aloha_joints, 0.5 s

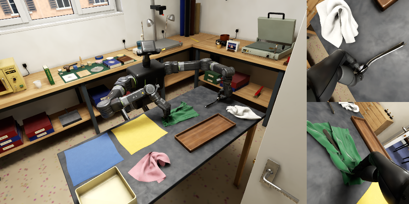R joints 98 53 -75 131 70 -77 49, 437 -121 47, -1 0 -100, 87 49 -1, 0, tips 13 46 124, 22 51 126, 4 47 125, -13 47 122, -28 49 109. L joints 105 51 -86 75 90 -97 23, 537 353 32, -58 0 -82, -82 0 58, 3, tips 14 -31 124, 22 -48 125, 6 -51 127, -10 -43 56, -22 -41 51. Torso joints 175. Base. Camera 1252 -754 823, -70 46 -54, 59 80 -8
[1.837, 0.897, -1.499, 1.302, 1.571, -1.694, 0.402, 0.03, 0.014, -0.031, 0.124, 0.022, -0.048, 0.125, 0.006, -0.051, 0.127, -0.010, -0.043, 0.056, -0.022, -0.041, 0.051, 1.706, 0.918, -1.304, 2.279, 1.225, -1.337, 0.863, 0.00, 0.013, 0.046, 0.124, 0.022, 0.051, 0.126, 0.004, 0.047, 0.125, -0.013, 0.047, 0.122, -0.028, 0.049, 0.109, 0.175, 0.000, 0.000, 0.000]

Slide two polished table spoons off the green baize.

[1.819, 0.900, -1.500, 1.307, 1.565, -1.676, 0.404, 0.00, 0.017, -0.054, 0.117, 0.020, -0.039, 0.120, 0.005, -0.043, 0.123, -0.010, -0.043, 0.056, -0.021, -0.041, 0.051, 1.706, 0.918, -1.304, 2.278, 1.225, -1.337, 0.862, 0.00, 0.020, 0.082, 0.106, 0.018, 0.028, 0.115, 0.005, 0.037, 0.120, -0.013, 0.047, 0.122, -0.028, 0.049, 0.109, 0.175, 0.000, 0.000, 0.000]
